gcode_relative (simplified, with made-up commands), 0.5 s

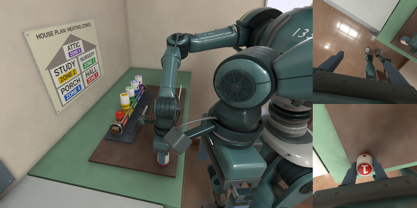R 435 51 46, 0 -1 -100, -32 -95 1, 40. L 370 270 236, 0 0 -100, 0 -100 0, 110. Base. Camera 488 437 520, -6 -84 -54, -100 7 0

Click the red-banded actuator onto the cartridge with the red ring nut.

T1 G91 G1 X20.3 Y-22.8 Z29.0 A0.1 B0.0 C-1.7 S30.4
